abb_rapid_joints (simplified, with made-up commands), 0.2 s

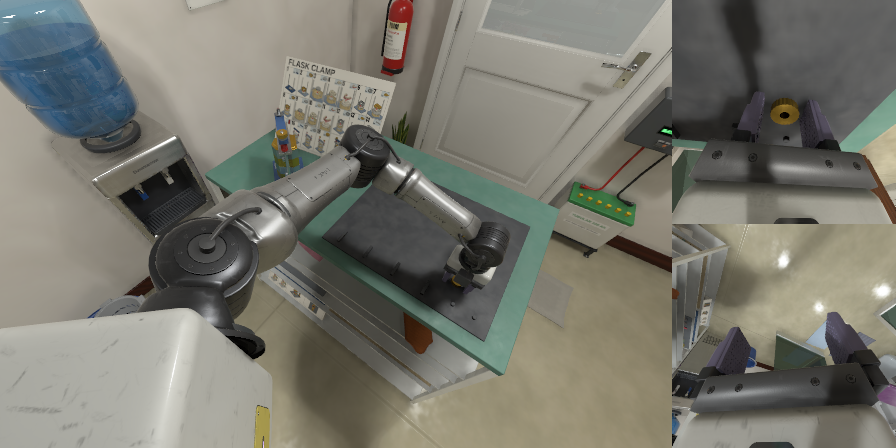R joints 99 62 -88 109 97 -98 48, 479 -336 299, 0 0 -100, 0 -100 0, 94. L joints 71 54 -95 92 -102 71 -93, 524 344 21, 0 0 -100, 72 -69 0, 46. Torso joints 411. Base. Head 83 53. Camera 169 74 673, 7 60 -80, 99 -12 0
T_ROB_R: MoveAbsJ [98.9,62.4,-87.7,109.3,97.3,-98.2,47.5], v10, fine, tool0;
T_ROB_R: g_MoveTo 94.0;
T_ROB_L: MoveAbsJ [71.2,54.0,-94.6,91.9,-102.4,70.7,-93.4], v10, fine, tool0;
T_ROB_L: g_MoveTo 46.1;
Set_torso [411.3];
Set_base [0.0,0.0,0.0];
Set_head [83.1,52.7];

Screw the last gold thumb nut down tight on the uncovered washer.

T_ROB_L: MoveAbsJ [71.2,54.0,-94.5,92.0,-102.3,70.8,-93.4], v10, fine, tool0;
T_ROB_L: g_MoveTo 6.1;
Set_head [83.0,52.7];
